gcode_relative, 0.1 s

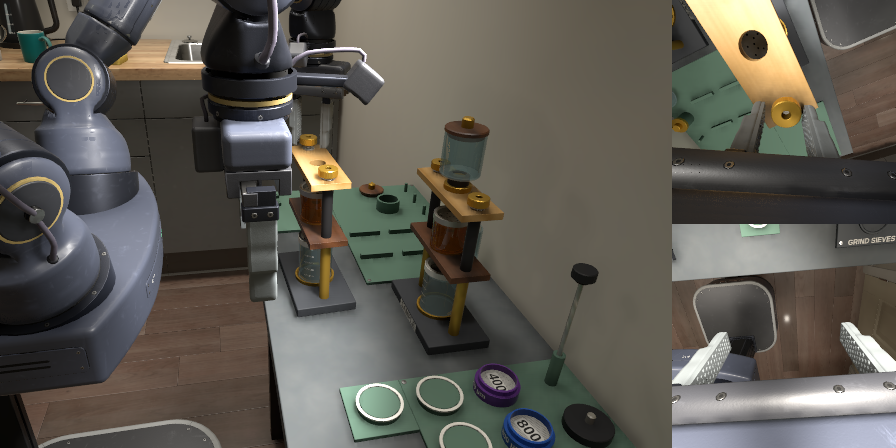R 303 -321 272, 0 0 -100, 0 -100 0, 110. L 424 69 235, 0 0 -100, -88 48 0, 37. Base. Camera 276 -710 503, 22 86 -47, 97 -22 4

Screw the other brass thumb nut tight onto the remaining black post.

T2 G91 G1 X-1.2 Y-2.9 Z1.2
